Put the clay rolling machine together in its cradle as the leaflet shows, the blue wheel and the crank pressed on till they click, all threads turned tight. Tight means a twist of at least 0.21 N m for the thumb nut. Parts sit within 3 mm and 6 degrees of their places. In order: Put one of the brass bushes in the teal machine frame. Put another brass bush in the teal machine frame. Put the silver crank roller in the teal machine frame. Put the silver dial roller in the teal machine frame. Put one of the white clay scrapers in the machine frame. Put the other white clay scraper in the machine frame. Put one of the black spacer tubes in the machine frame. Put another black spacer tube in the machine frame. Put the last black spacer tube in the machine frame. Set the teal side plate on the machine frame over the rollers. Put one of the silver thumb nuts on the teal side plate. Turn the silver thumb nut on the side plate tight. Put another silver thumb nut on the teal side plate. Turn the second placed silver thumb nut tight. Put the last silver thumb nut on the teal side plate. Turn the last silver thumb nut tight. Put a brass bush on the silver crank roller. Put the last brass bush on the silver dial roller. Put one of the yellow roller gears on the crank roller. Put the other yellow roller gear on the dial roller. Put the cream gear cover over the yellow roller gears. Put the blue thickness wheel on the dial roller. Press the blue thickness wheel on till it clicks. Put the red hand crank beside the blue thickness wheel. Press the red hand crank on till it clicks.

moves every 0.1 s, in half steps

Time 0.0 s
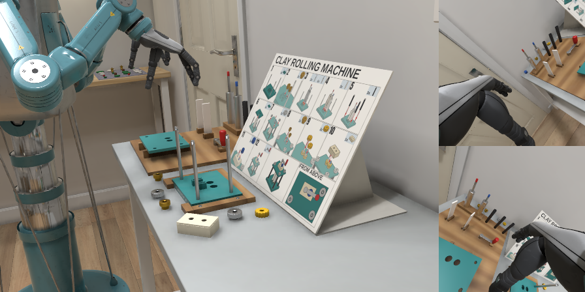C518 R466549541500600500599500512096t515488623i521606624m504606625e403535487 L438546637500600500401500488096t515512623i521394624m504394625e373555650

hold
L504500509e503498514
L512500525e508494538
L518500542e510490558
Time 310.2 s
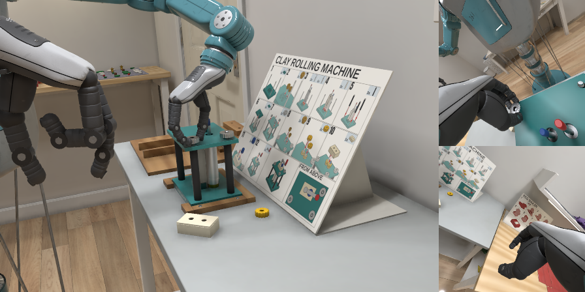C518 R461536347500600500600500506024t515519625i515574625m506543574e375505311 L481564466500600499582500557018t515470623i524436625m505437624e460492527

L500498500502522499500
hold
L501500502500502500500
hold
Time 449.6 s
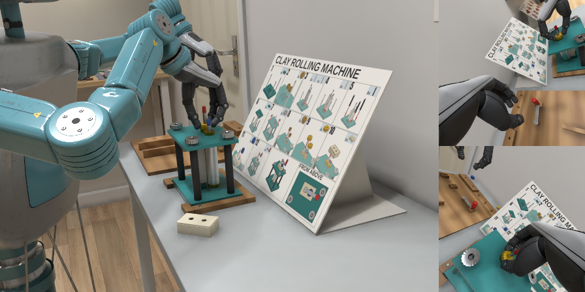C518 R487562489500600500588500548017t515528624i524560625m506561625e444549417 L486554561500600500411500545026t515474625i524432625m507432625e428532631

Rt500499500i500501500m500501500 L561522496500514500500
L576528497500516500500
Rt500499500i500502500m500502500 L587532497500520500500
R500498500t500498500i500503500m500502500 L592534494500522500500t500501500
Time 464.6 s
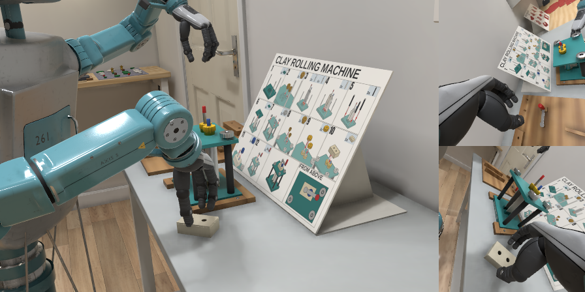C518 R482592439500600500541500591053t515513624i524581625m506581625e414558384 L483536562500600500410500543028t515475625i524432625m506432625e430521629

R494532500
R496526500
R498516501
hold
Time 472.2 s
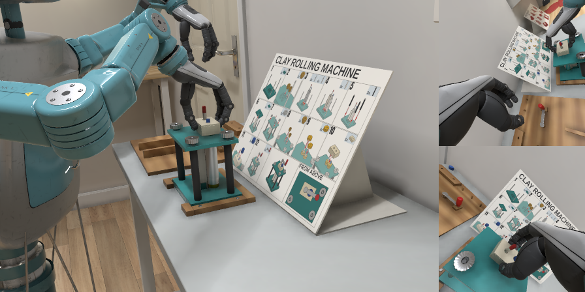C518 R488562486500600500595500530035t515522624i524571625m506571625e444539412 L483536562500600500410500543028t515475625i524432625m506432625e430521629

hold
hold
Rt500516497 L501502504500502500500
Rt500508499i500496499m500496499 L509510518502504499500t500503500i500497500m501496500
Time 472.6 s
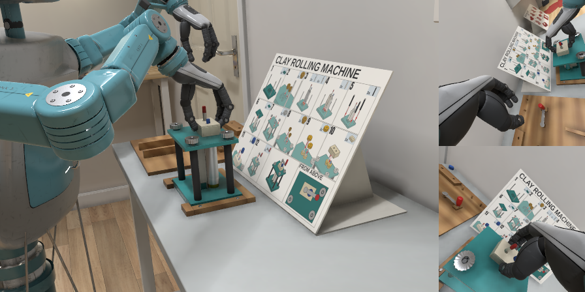C518 R488563486500600500595500530035t515521624i524571625m506571625e444539412 L484536562500600500410500544028t515475625i524432625m506432625e430521629

R500500500t501500500i500501500m500501500 L520522535502508499500
Rt500499500 L532534554504512499500
Rt500499500i500502500m500502500 L539542568503514497500
Rt500498500i500502500m500502500 L543546578503516497500
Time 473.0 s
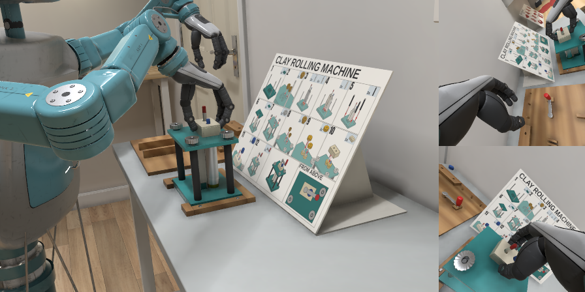C518 R488563486500600500595500530039t515519624i524574625m506574625e444539412 L491544575502600502414500552034t515478625i524429625m507428625e424525632

R500496500t500497500i500503500m500503500 L545550583505518496500
R500480500t500497500i500503500m500504500 L548550585505518496500
R500460500t500497500i500503500 L548552585505518496500
R499438498e507456506 L548552585505518496500
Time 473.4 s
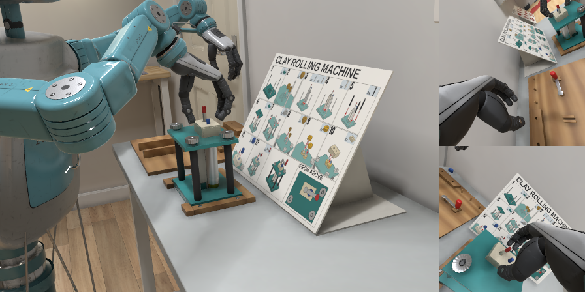C518 R488558486500600500595500530045t515516624i524577625m506577625e444537413 L500554591504600504421501561034t515478625i524429625m507428625e419529634

R496426491 L548550585507518495500
R482440460500504500500 L549550584507518495500
R468462429500508500500 L549550582506520493500
R461478410500508500500 L545552579507522495500e531496490
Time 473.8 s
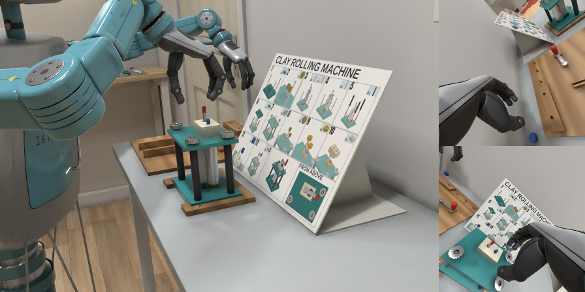C518 R483545475500600500596500527047t515515624i524578625m506578625e442530407 L512566611508599507432501573034t515478625i524429625m507428625e423530633

R460484408498508501500 L542558576507522495500e541496484
R458486409498508501500 L534566560e535502484
R458488407501508502500 L522576541
R458486407501508502500 L510564522
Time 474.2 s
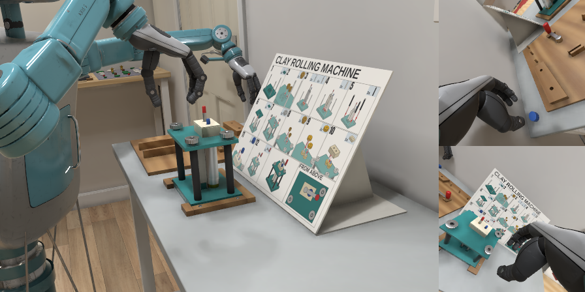C518 R474542455501600501598499521047t515515624i524578625m506578625e430530391 L518581623510599508438500578034t515478625i524429625m507428625e431531630

R460486408498510501500 L503546507
R460484408498510501500 L503524501
R458486409501508502500 L500508500
R458486409501508502500
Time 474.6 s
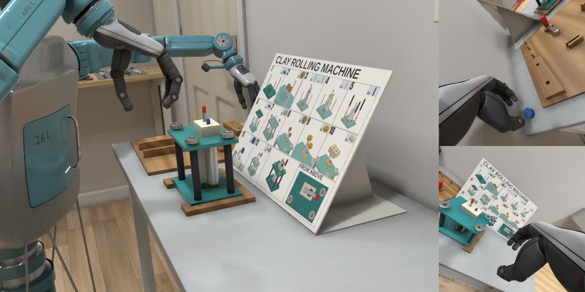C518 R465539435500600501599500514047t515515624i524578625m506578625e414531379 L518586623511599509438500578034t515478625i524429625m507428625e431532630

R461486410498508501500
R464486417498508501500
R468488427498506501500
R476490443500506500500
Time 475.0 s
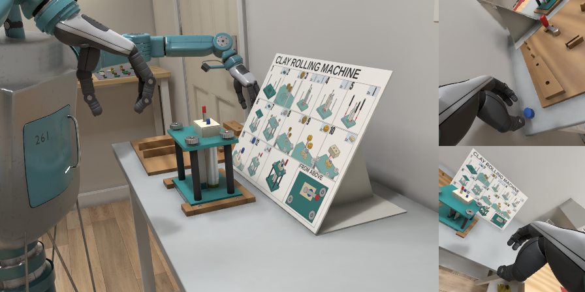C518 R457536418501600500600500509047t515515624i524578625m506578625e397531371 L518585623511599509438500578034t515478625i524429625m507428625e431532630

R482494460
R490496480
hold
hold
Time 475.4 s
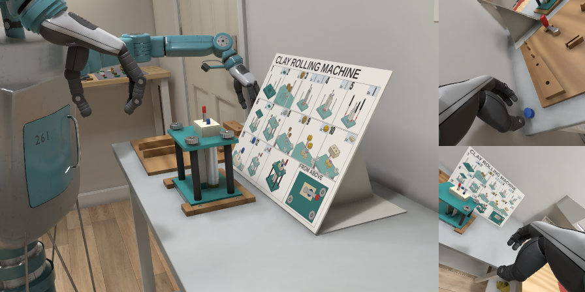C518 R455536414501600500600499508047t515515624i524578625m506578625e391531370 L518585623511599509438500578034t515478625i524429625m507428625e431532630

hold
hold
L497516499500502500500
L497532499
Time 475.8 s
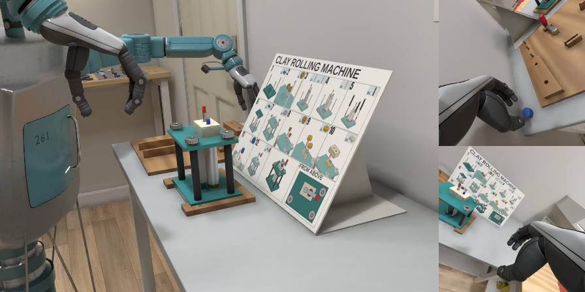C518 R455536414501600500600499508047t515515624i524578625m506578625e391531370 L518588623511599509438500579034t515478625i524429625m507428625e431533630

L497538499
L497536499
L500532500
L501526502
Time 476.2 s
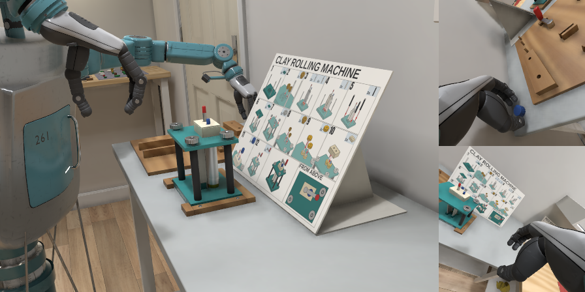C518 R456536414501600500600499508047t515515624i524578625m506578625e391531370 L518595623511599509438500579034t515478625i524429625m507428625e432535629

L501516502
hold
hold
L500500500t500495500i500503500m500503500
Lt500493500i500505500m500505500
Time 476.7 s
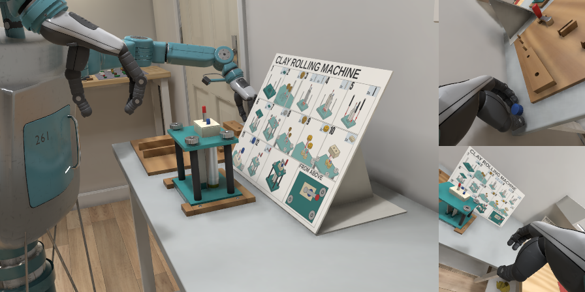C518 R456536414501600500600499508047t515515624i524578625m506578625e391531370 L518596623511599509439500579033t515477625i524429625m507429625e432535629

Li500505500m500505500
Lt500494500i500505500m500505500
Lt500495500i500505500m500505500
Lt500495500i500505500m500505500
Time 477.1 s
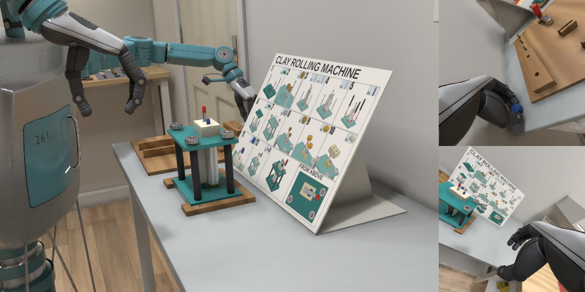C518 R456536414501600500600499508047t515515624i524578625m506578625e391531370 L518596623511599509438500579019t515469625i524436626m507435625e432535629

Lt500500499i500501500m500505500
Lt501494498i499502499m499502499
Lt501487496i499505498m499504498
Lt501485495i499506498m499504497
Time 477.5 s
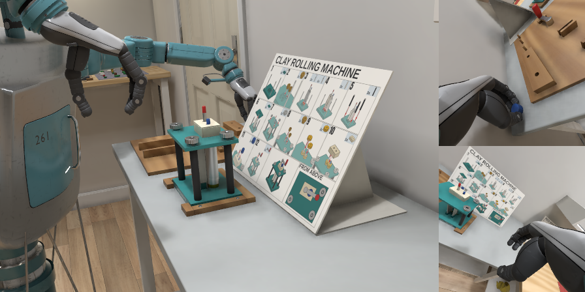C518 R456536414501600500600499508047t515515624i524578625m506578625e391531370 L518596623511599509438500579015t515468624i524437625m506437625e432535629

L500496500t501487496
L500480500i499507498m500505497
L500458496t501488497m500506498
L497438480
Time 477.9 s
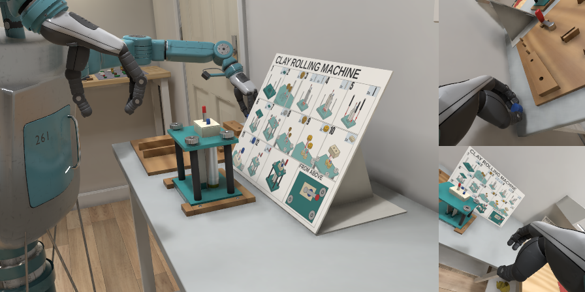C518 R456536414501600500600499508047t515515624i524578625m506578625e391531370 L518590622511599509438500579015t515467624i524437625m506437625e431534629

L491428461500498500500t501487496
L486438435500492500500t501486496
L482452415500484500500t501485495i498508497m500507497
L480464403500482500500t501484494i498509497m500508497
